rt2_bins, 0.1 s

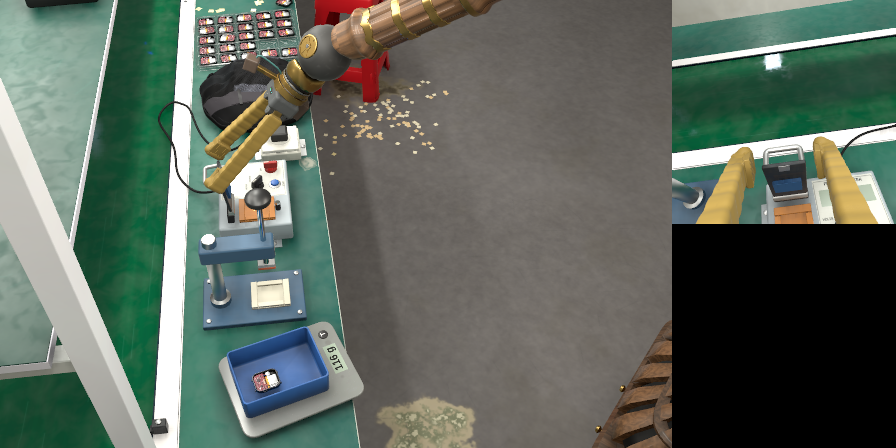R 1089 479 181, 48 48 -73, 71 -71 -1, 76. Camera 242 1150 1124, 44 -53 -73, -78 -62 -2

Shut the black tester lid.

0 131 131 128 127 128 128 170
